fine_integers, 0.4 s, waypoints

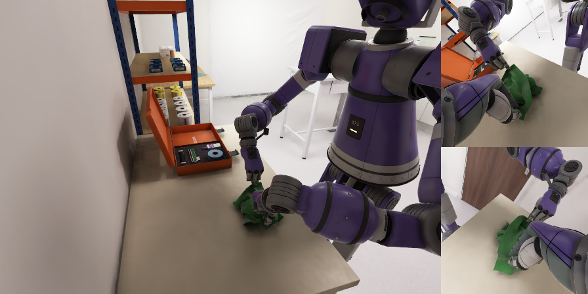R 315 -127 64, 0 0 -100, 23 97 0, 0, tips 14 37 125, 18 50 125, 7 45 63, -11 43 56. L 372 40 65, 1 0 -100, 21 98 0, 0, tips 15 -37 124, 16 -52 126, 6 -45 63, -10 -43 56. Base. Camera 675 431 599, -32 -80 -50, -93 38 -1
31486,-12711,6402,3572,31196,5,0,1385,3659,12483,1833,5016,12540,653,4466,6289,-1066,4293,5570,37173,3996,6514,3260,31184,69,0,1512,-3719,12438,1649,-5169,12569,616,-4529,6251,-1008,-4307,5564,0,0,0

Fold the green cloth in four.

31480,-12714,6391,3572,31199,3,55,1673,5578,11792,1977,3209,11726,655,4443,6298,-1069,4296,5562,37169,3998,6504,3261,31186,68,0,1715,-5547,11772,2065,-3219,11742,618,-4458,6270,-1006,-4310,5556,11,3,1
